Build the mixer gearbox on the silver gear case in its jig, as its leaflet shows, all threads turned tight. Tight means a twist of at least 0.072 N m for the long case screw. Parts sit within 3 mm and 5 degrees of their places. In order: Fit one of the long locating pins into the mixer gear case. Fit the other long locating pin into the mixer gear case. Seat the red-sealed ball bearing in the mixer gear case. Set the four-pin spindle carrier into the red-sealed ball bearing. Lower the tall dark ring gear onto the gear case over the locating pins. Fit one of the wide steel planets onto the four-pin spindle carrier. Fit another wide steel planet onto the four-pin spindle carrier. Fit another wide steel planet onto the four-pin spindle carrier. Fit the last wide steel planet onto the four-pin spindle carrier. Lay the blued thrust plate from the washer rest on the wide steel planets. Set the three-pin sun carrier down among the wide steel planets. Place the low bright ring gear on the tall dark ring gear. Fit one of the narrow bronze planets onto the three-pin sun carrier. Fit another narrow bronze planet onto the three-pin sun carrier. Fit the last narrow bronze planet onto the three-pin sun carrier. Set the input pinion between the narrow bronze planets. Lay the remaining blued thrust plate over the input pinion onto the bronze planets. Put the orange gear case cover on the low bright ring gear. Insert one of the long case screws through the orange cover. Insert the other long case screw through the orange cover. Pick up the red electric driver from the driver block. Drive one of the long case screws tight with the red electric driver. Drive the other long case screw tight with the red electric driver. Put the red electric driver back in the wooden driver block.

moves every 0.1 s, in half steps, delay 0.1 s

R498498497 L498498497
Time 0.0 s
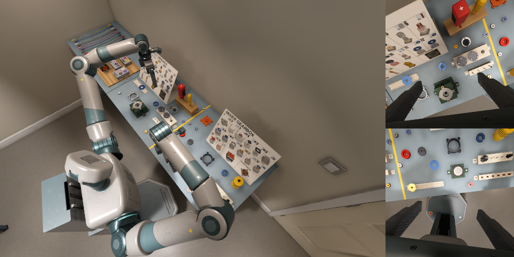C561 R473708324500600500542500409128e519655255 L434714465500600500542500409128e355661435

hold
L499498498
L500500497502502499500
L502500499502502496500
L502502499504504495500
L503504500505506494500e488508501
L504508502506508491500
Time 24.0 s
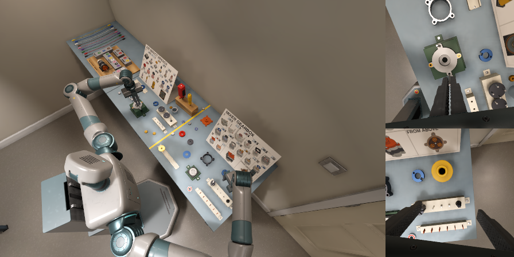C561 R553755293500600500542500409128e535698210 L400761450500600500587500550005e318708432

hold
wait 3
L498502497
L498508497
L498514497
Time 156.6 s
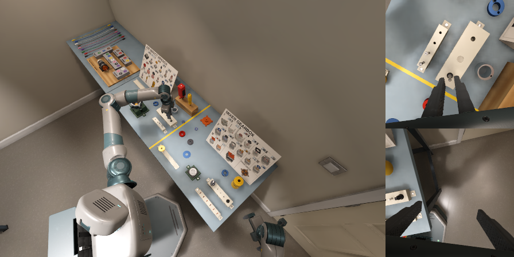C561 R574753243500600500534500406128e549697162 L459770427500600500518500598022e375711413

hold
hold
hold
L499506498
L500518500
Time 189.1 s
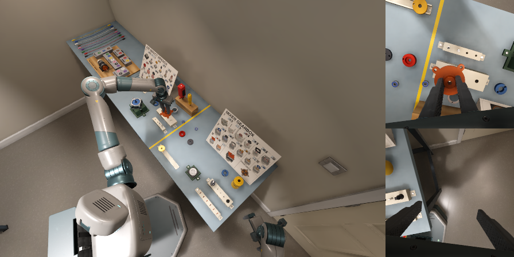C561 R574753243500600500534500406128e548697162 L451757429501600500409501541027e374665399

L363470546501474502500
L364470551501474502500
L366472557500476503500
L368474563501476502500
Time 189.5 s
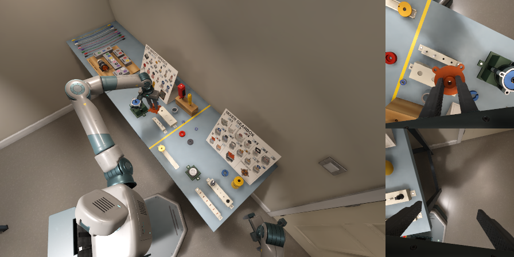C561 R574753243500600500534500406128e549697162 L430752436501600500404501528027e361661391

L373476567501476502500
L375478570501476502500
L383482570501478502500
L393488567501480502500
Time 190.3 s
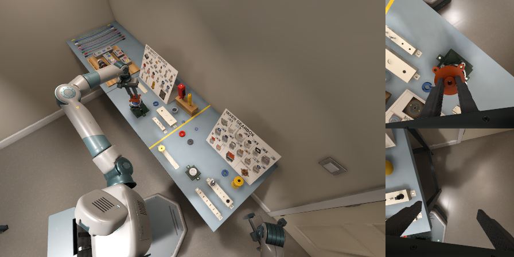C561 R574753243500600500534500406128e549697162 L395749456501600500400501505027e351663386

hold
hold
L498498497
hold
hold
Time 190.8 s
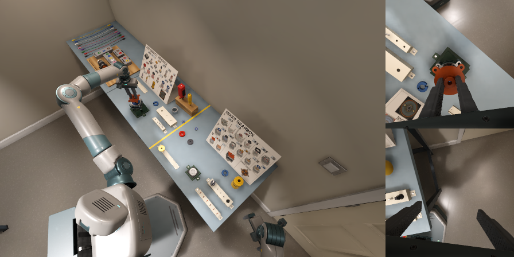C561 R574753243500600500534500406128e549697162 L393752458500600500400500504027e351664386

L500502497
L500508497
L500516497
L500520497
L499526498
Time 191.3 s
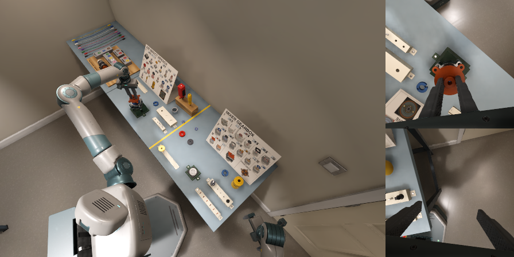C561 R574753243500600500534500406128e549697162 L393754458500600500400500504027e351664387

L498528497
L498530497
L498528497
L498522497
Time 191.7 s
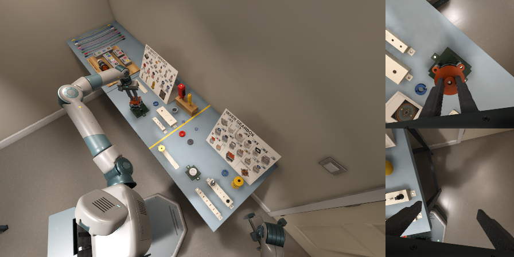C561 R574753243500600500534500406128e549697162 L393759458500600500400500504027e351666388

L499516498
hold
hold
hold
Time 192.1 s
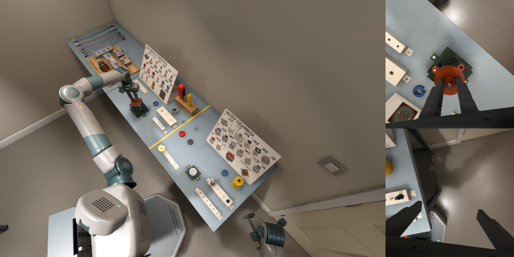C561 R574753243500600500534500406128e549697162 L393762458500600500400500504028e351667388

hold
L499498496500500500511
hold
hold
L499498498
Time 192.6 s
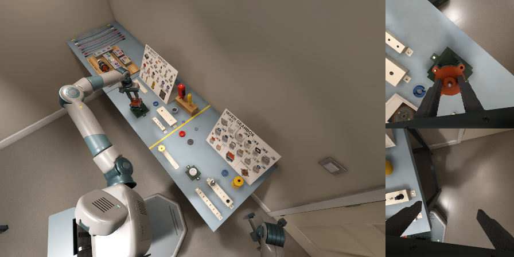C561 R574753243500600500534500406128e549697162 L393762458500600500400500504039e351667388

L499496498
L499476498
L500452497
L507434490500496500500
L518430480500492500482
L540450459500484500500e507468483
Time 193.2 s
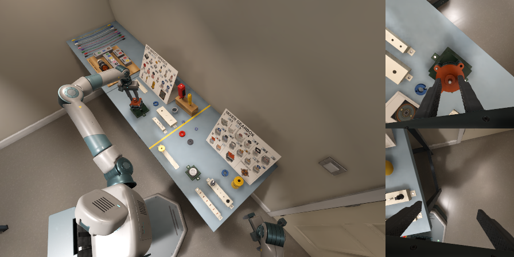C561 R574753243500600500534500406128e549697162 L393757458500600500400500504039e352665387

L564478439500476500500
L584504422500470500500
L596520411500466500500
L604532405500464500500
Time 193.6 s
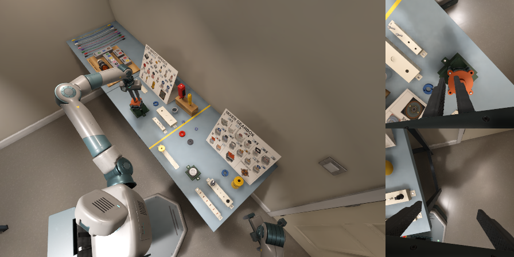C561 R574753243500600500534500406128e549697162 L404752448500600500400500490021e355657384

L605540402499462498500
L603546404499462498500
L602552405500464497500
L599556409500464497500e569486527
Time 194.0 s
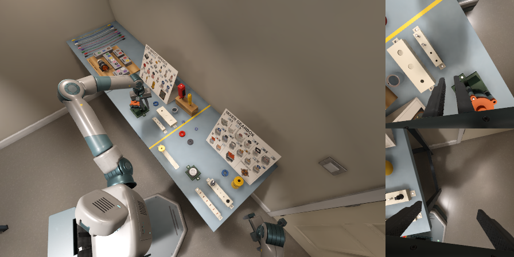C561 R574753243500600500534500406128e549697162 L419757435499600500404499472021e361653385

L595560412499466498500
L578560427499472498500
L556556445499480498500
L533542467
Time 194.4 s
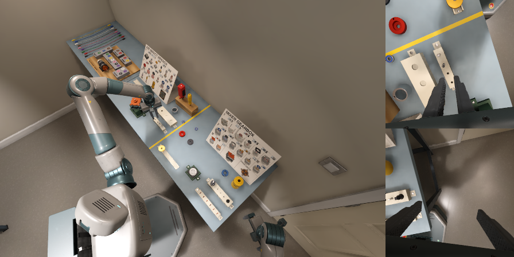C561 R574753243500600500534500406128e549697162 L435767422499600500411499455021e373650389

L514522482500494497500
hold
hold
hold
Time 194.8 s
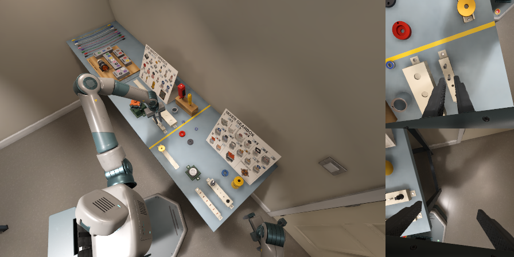C561 R574753243500600500534500406128e549697162 L439773418500600500413500450021e378651392

hold
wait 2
L500498500
hold
hold
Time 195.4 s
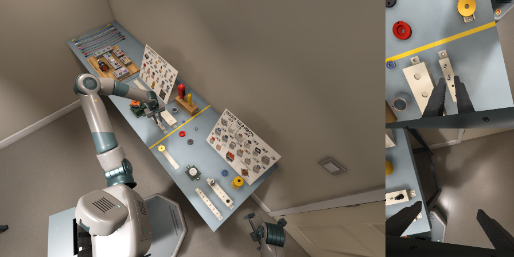C561 R574753243500600500534500406128e549697162 L439773418500600500413500450021e378651392

hold
hold
L500508497
L500516497
L500524497
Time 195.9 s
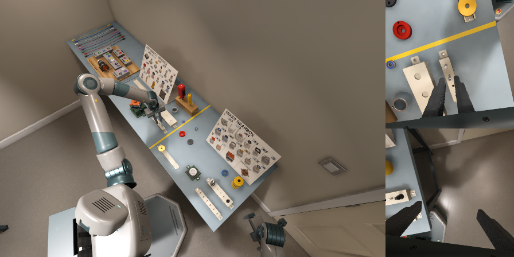C561 R574753243500600500534500406128e549697162 L439774418500600501413500450021e379652393

L499526498
hold
L499510498
L499502498500500500500
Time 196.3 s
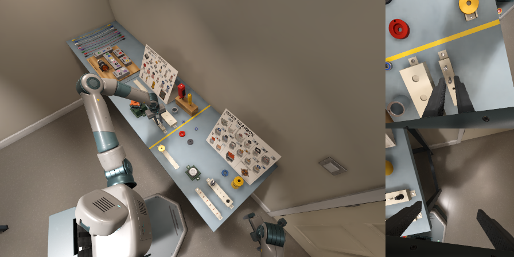C561 R574753243500600500534500406128e549697162 L439777418500600500413500450021e380653394

hold
hold
L498498497500500500480
hold
hold
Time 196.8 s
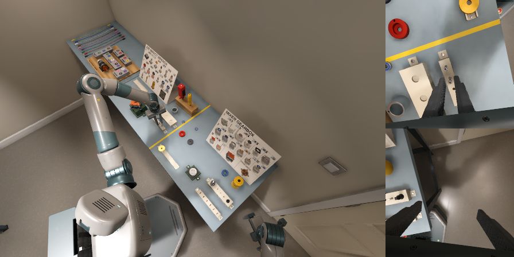C561 R574753243500600500534500406128e549697162 L439778418500600500413500450008e380654394

L499496498
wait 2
L499472498
L499448498
L494418505
